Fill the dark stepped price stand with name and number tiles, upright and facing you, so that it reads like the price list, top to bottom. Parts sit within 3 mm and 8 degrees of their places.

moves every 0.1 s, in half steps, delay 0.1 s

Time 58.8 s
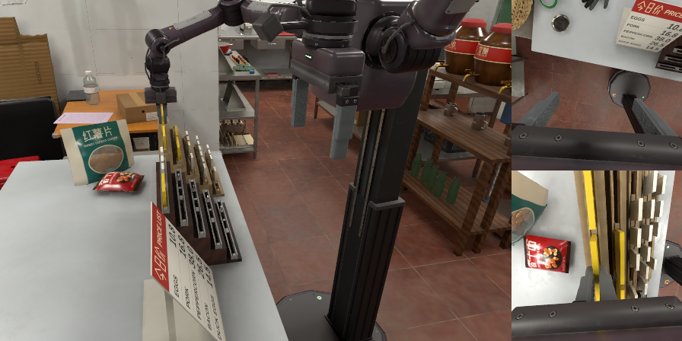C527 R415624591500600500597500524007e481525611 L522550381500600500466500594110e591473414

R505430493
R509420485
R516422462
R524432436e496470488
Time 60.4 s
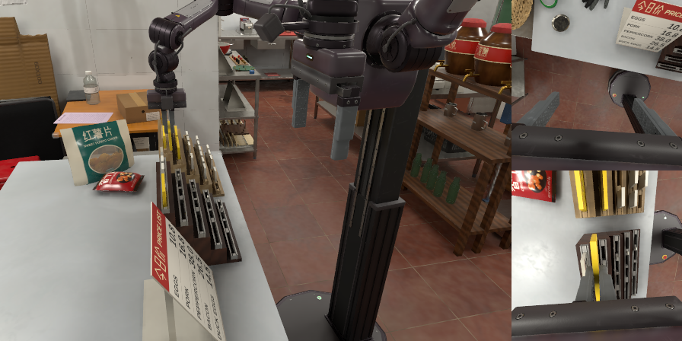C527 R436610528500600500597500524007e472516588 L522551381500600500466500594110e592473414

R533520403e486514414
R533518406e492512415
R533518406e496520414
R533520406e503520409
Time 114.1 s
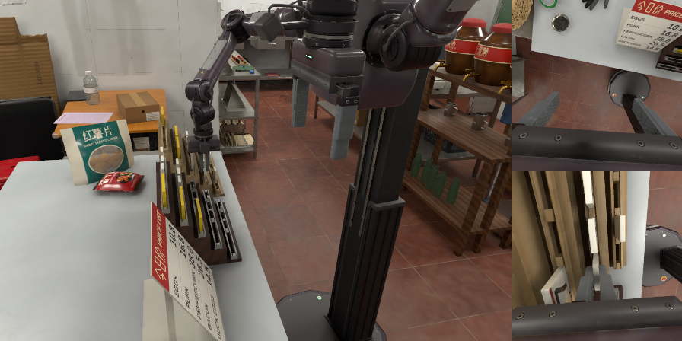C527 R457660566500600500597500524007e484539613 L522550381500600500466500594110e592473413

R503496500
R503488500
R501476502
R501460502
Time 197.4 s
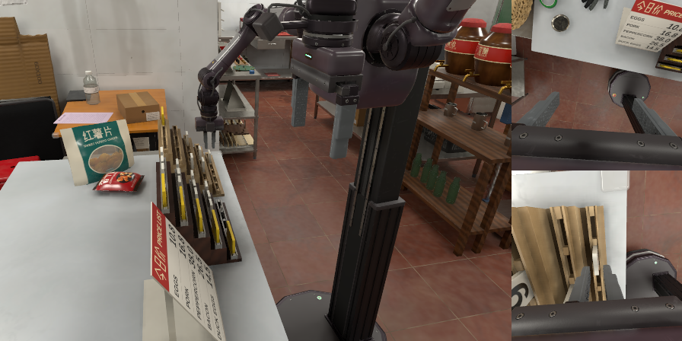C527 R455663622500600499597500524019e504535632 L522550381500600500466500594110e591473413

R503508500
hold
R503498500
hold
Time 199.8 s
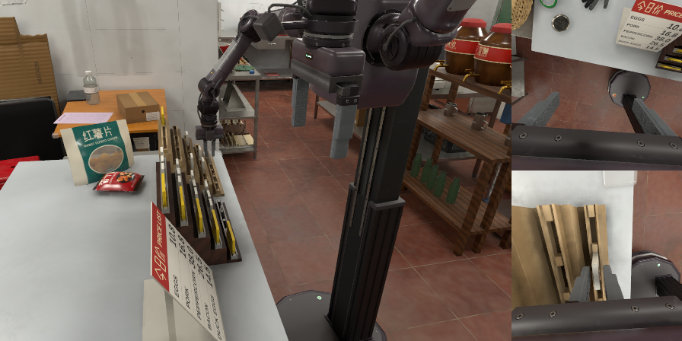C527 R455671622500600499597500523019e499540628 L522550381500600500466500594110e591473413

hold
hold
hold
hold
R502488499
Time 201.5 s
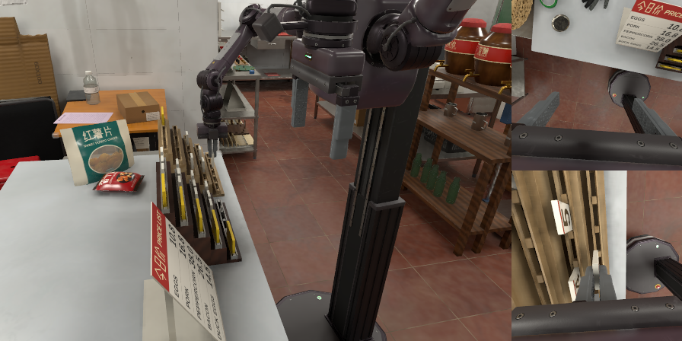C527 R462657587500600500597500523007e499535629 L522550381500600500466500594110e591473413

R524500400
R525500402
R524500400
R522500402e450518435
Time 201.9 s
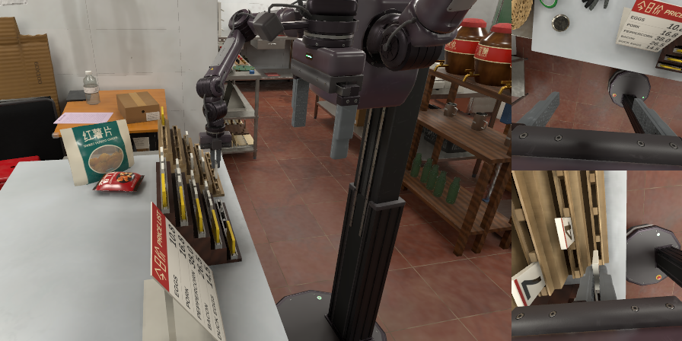C527 R467657565500600500597500523007e490539620 L522550381500600500466500594110e591473413

R523500403e451518427
R523500403
R523500403
R523500403
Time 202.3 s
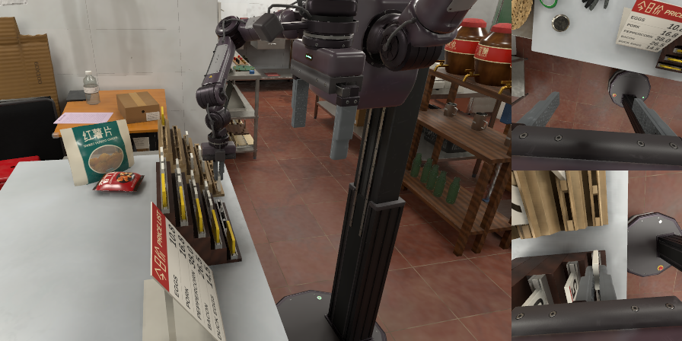C527 R472657542500600500597500523007e480544606 L522550381500600500466500594110e591473413

R523498403
R523502403e476520407
R521506407
R518510420
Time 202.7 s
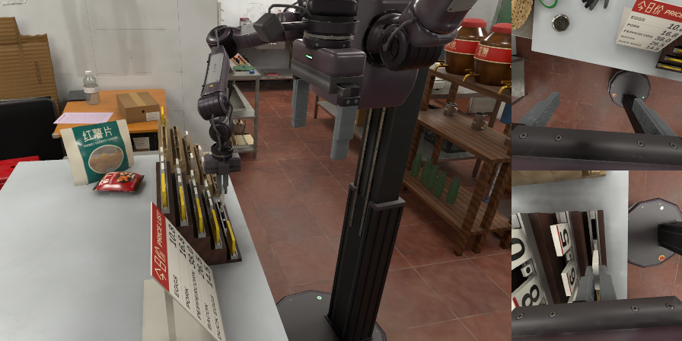C527 R477658520500600500597500523007e474550587 L522550381500600500466500594110e592473413

R516518436
R511522456
R509524475
R504520492
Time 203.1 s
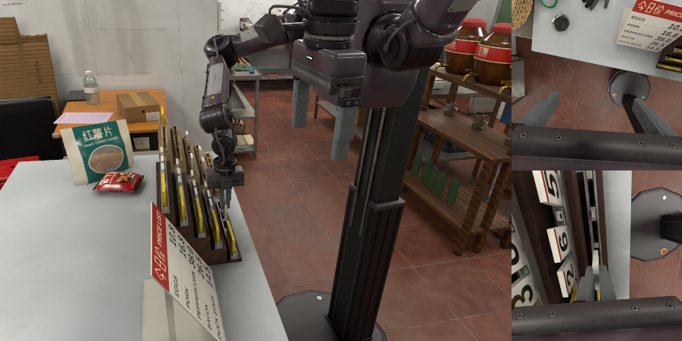C527 R480662507500600500597500523007e473555572 L522551380500600500466500594110e592473413

R502514499
hold
hold
hold
hold
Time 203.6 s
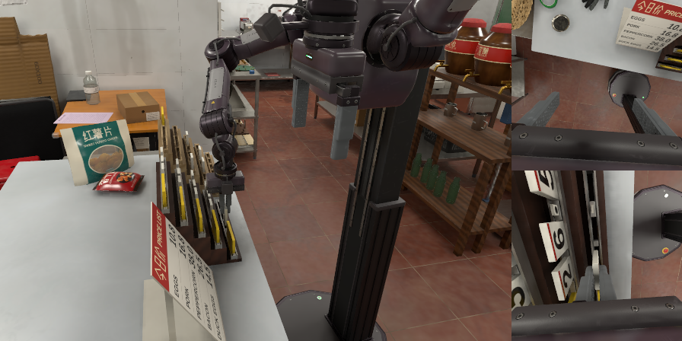C527 R480665506500600500597500523007e474557570 L522550381500600500466500594110e592473414

hold
R501500507
hold
hold
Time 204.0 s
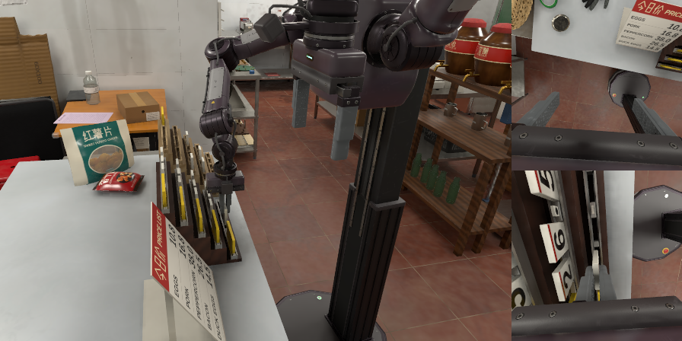C527 R480665506500600500597500523007e474557570 L522550381500600500466500594110e592473413

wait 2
R501500502
R502506503
R505510503
R502510503
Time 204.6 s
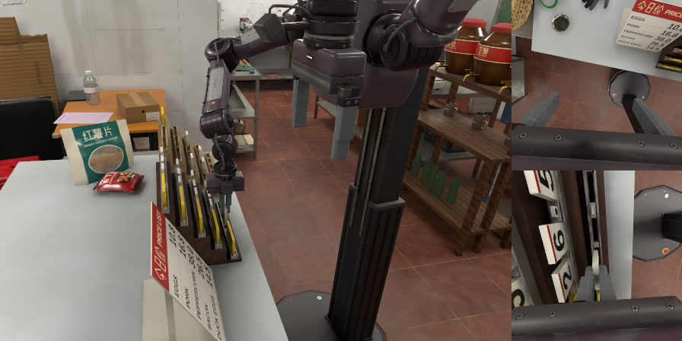C527 R480666506500600500597500523007e474557570 L522550381500600500466500594110e592473413

R500510503
R501510502
R502508503
R502508503
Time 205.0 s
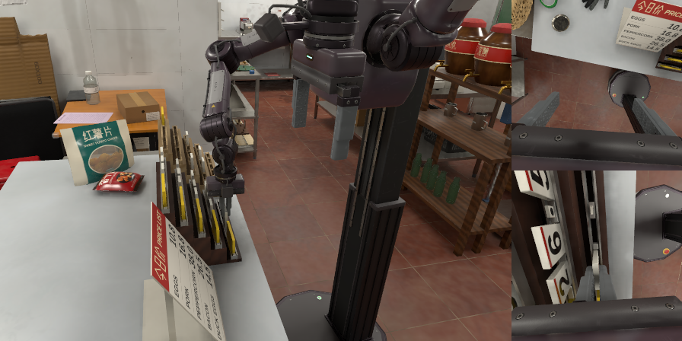C527 R480668506500600500597500523007e475559569 L522550381500600500466500594110e592473413

R501510502
R501510502
R501508502
R501504502
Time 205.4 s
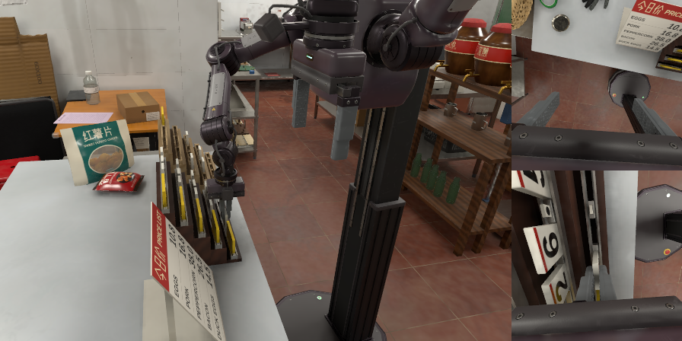C527 R480671506500600500597500523007e475560569 L522550381500600500466500594110e592473413

hold
hold
R502500503499500498512
hold
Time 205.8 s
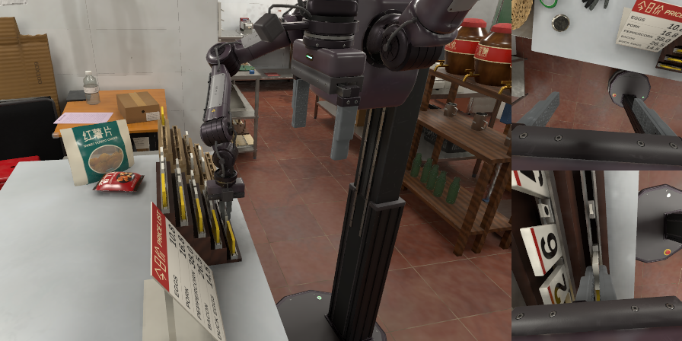C527 R480671506500600500597500523007e475560569 L522550381500600500466500594110e592473413

R501500502500500500500
hold
hold
hold
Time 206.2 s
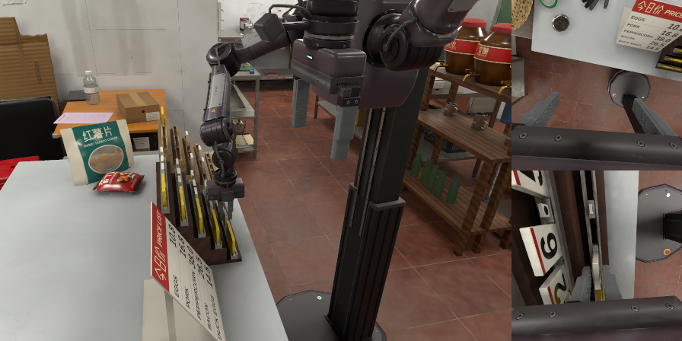C527 R480671506500600500597500523019e475560569 L522550381500600500466500594110e592473413

R501496504
R501486504
R501476502
R501460502e490476503
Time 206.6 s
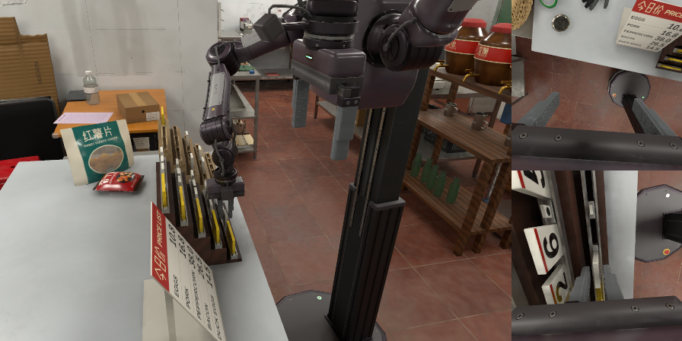C527 R480670506500600500597500523019e475560569 L522550381500600500466500594110e592473413

R499448506
R494442525
R486440547
R475452573
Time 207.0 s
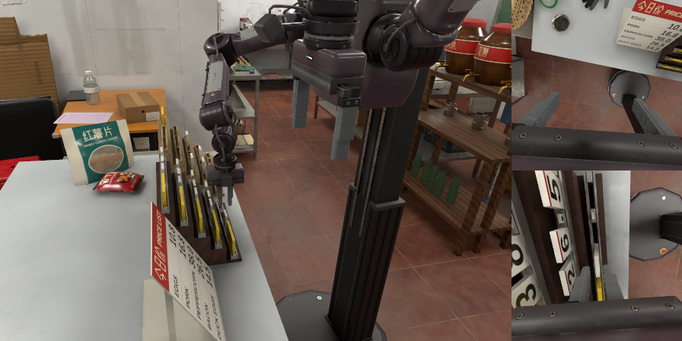C527 R479658510500600499597500523019e473554573 L522551380500600500466500594110e592473413

R469470593
R465482601e512466584
R465488601
R465490601
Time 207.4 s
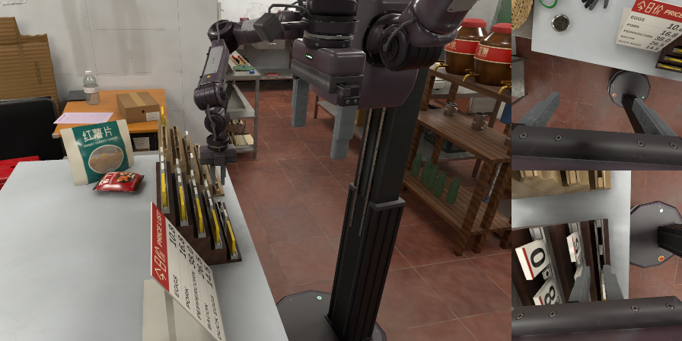C527 R472652530500600499597500523019e474546592 L522550381500600500466500594110e592473414

R465490601
R468490601
R466492603e536472563
R465492601
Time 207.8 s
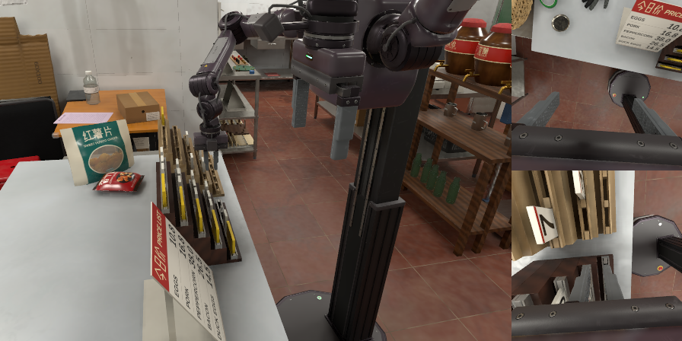C527 R464650552500600499597500524019e482540610 L522550381500600500466500594110e592473413

R465492598
R471498586
R475502573
R482508555
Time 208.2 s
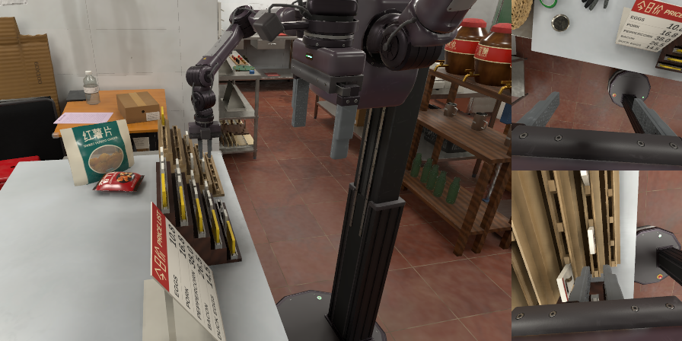C527 R456649572500600499597500524019e490536622 L522550381500600500466500594110e592473413

R490514536
R495514519
R499510508
R501504502
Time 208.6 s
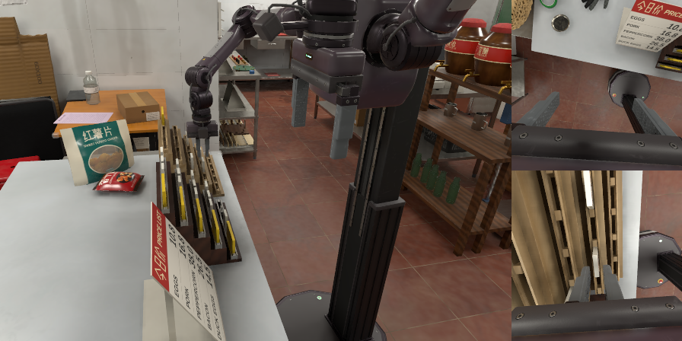C527 R454652579500600499597500523019e493536624 L522550381500600500466500594110e591473413

hold
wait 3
R502500499
R503500498
hold
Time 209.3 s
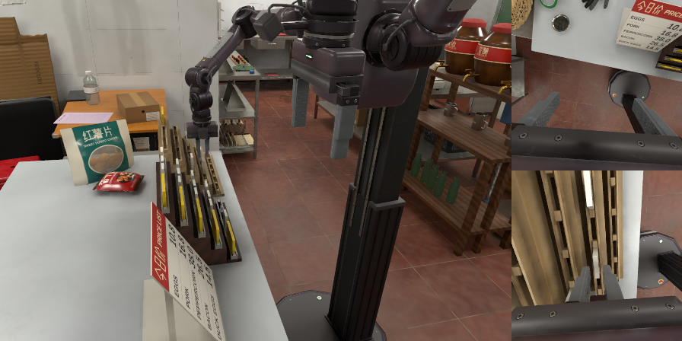C527 R454652579500600499597500523019e492537624 L522550381500600500466500594110e592473413

hold
hold
R501508502
R500518503
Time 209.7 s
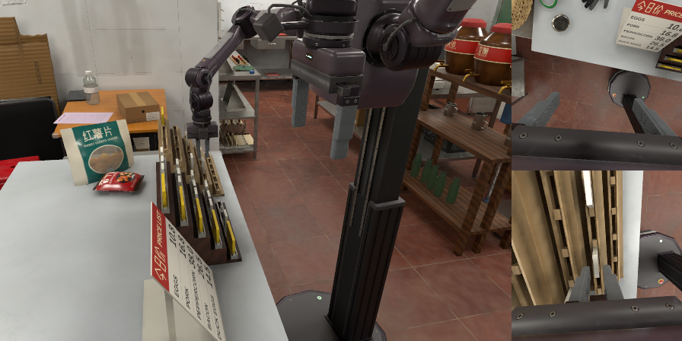C527 R454652579500600500597500523019e492537623 L522550381500600500466500594110e592473413

R500524503
R501528502
R503524500
R503516500
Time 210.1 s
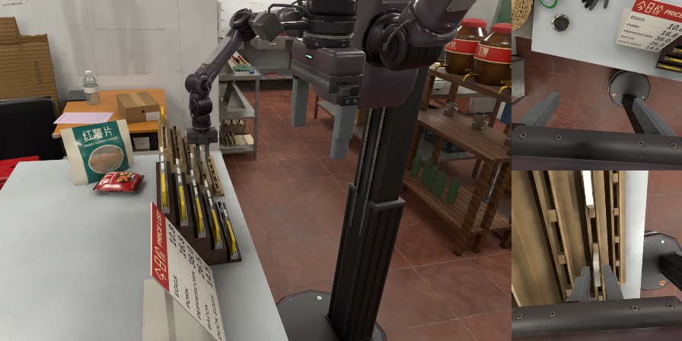C527 R453659579501600500597500523019e491539621 L522550381500600500466500594110e591473413

hold
hold
hold
R503500500501500502481
hold
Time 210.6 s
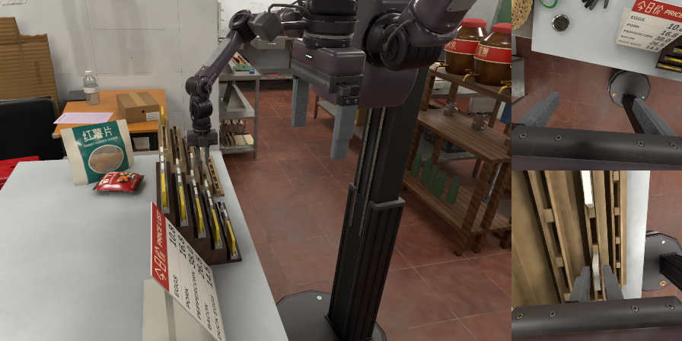C527 R453660579500600500597500523019e490540621 L522550381500600500466500594110e592473413

hold
hold
hold
hold
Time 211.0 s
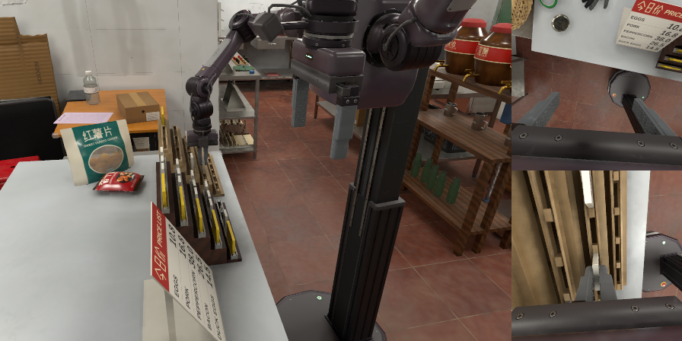C527 R453660579500600500597500523007e490540621 L522550381500600500466500594110e592473413

R501492502
R501480502
R502468499
R503454495e502478506
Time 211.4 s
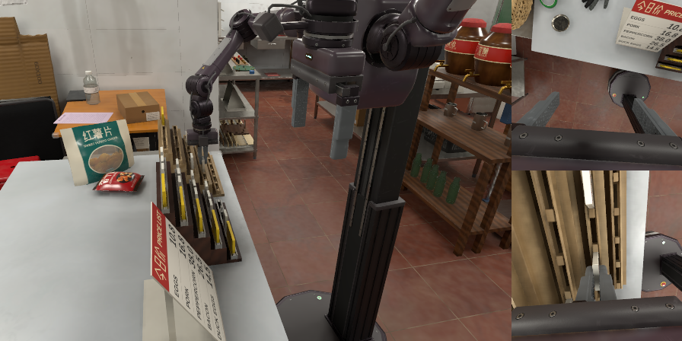C527 R453658579500600500597500523007e491539622 L522550381500600500466500594110e592473413

R510448480e500480503
R520452457
R528468432
R535490412
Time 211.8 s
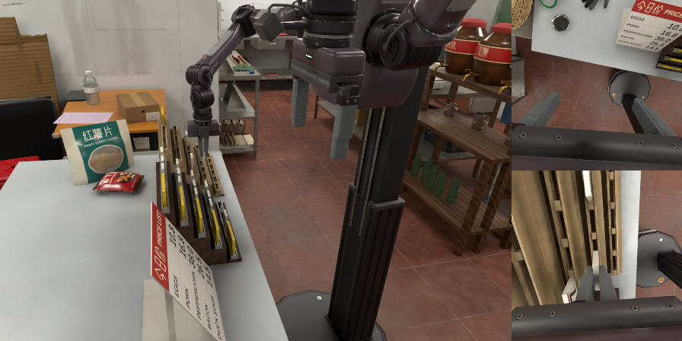C527 R455648574499600500597501523007e492535623 L522550381500600500466500594110e591473413

R539510404
R539520404e451522434
R540522405499500498500e455526429
R540522405e459528425
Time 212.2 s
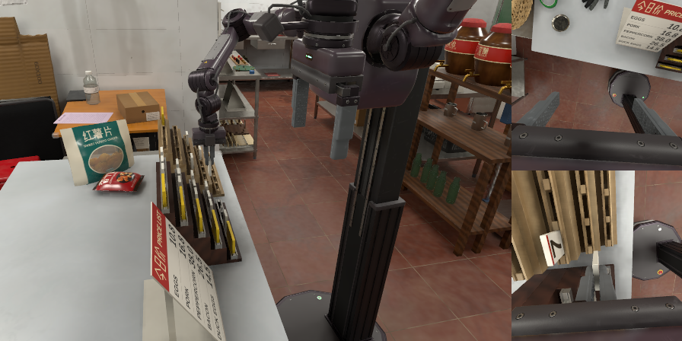C527 R463649554500600500597500523007e483539613 L522550381500600500466500594110e591473413

R541524407e464534419
R539526406e469534415
R536530416
R530532431
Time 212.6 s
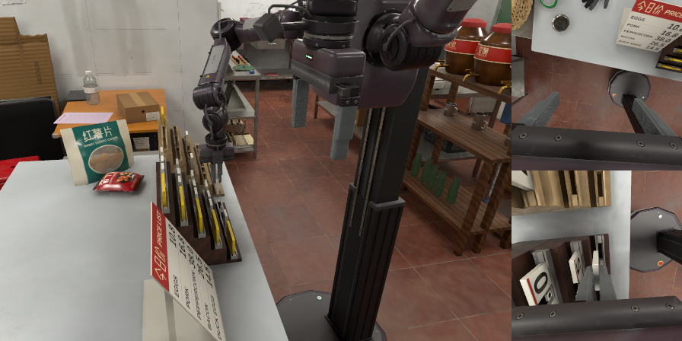C527 R472655532500600500597500523007e475546595 L522550381500600500466500594110e592473413

R522534450
R513532472
R507526487
R505518496
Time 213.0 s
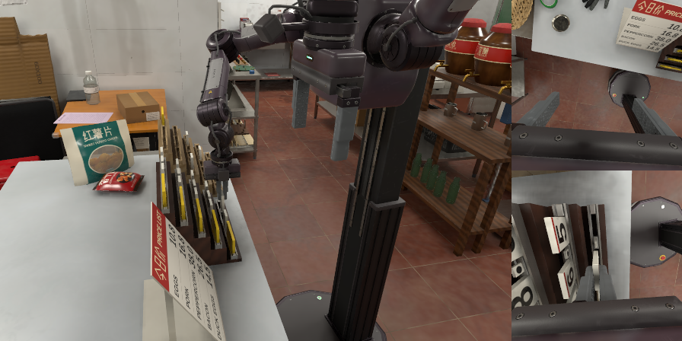C527 R477663520500600500597500523007e474553583 L522551380500600500466500594110e592473413

R503510500
hold
hold
hold
